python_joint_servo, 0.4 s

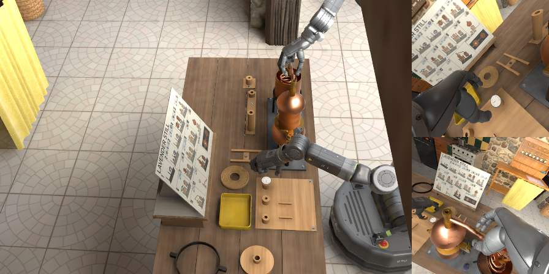R joints 129 42 -109 104 87 -62 80, 527 -124 366, 3 32 -95, 99 -14 -1, 27, tips 15 25 125, 24 68 125, 6 67 125, -10 41 62, -22 39 57. L joints 67 26 -55 67 55 -63 7, 661 152 125, 2 -1 -100, -91 42 -2, 66, tips 15 -6 124, 24 -87 125, 6 -87 125, -10 -40 66, -21 -39 59. Torso joints 276. Base. Camera 910 1281 1636, -2 -66 -75, -99 9 -5
right.servo_j([2.257, 0.740, -1.906, 1.823, 1.518, -1.074, 1.395])
right.gripper.move(0.027)
right.move_thumb(0.015, 0.025, 0.125)
right.move_index(0.024, 0.068, 0.125)
right.move_middle(0.006, 0.067, 0.125)
right.move_ring(-0.010, 0.041, 0.062)
right.move_little(-0.022, 0.039, 0.057)
left.servo_j([1.176, 0.455, -0.962, 1.178, 0.958, -1.092, 0.126])
left.gripper.move(0.066)
left.move_thumb(0.015, -0.006, 0.124)
left.move_index(0.024, -0.087, 0.125)
left.move_middle(0.006, -0.087, 0.125)
left.move_ring(-0.010, -0.040, 0.066)
left.move_little(-0.021, -0.039, 0.059)
torso.move(0.276)
base.move(0.000, 0.000, 0.000)

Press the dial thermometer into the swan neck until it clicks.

right.servo_j([2.261, 0.742, -1.902, 1.819, 1.526, -1.080, 1.387])
right.move_index(0.024, 0.067, 0.125)
right.move_ring(-0.010, 0.041, 0.065)
right.move_little(-0.021, 0.039, 0.059)
left.gripper.move(0.065)
left.move_thumb(0.015, -0.007, 0.125)
left.move_index(0.024, -0.086, 0.125)
left.move_little(-0.022, -0.039, 0.059)
